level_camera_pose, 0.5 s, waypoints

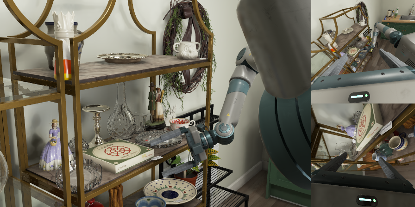R 17 495 1195, -93 35 -12, 33 93 15, 128. L 100 -85 668, 1 48 88, 100 5 -4, 128. Camera 541, 0 23 97, 100 -1 0
R504624549407535488533593515128 L525479417501548588600505496128

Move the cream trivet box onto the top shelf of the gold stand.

R495631551409535522534594493128
